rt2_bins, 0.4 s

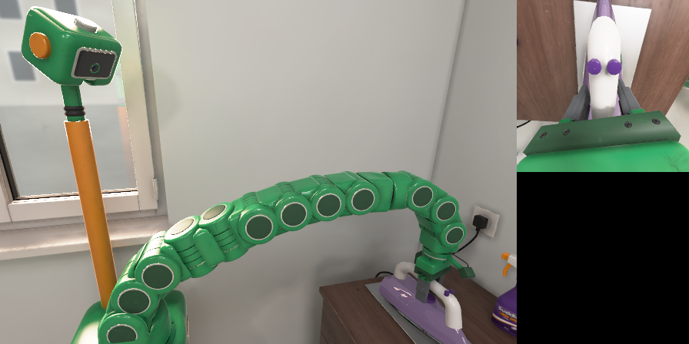R 858 -77 99, 0 -1 -100, -96 -27 0, 49. Camera 231 -617 674, 21 93 -29, 97 -22 0

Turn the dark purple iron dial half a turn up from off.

0 127 128 128 128 128 127 147
